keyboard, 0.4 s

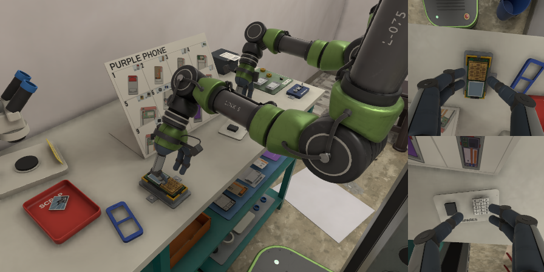R 159 538 917, 0 100 -1, 50 1 87, 45, tips 0 -32 145, 12 30 147, -12 30 147. L -55 536 552, 0 100 0, -63 0 -78, 38, tips 0 28 146, 12 -27 147, -12 -27 146. Base. Camera 612, 3 60 80, 100 -5 0

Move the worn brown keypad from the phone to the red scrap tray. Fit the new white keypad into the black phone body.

R> d2 f10 w4
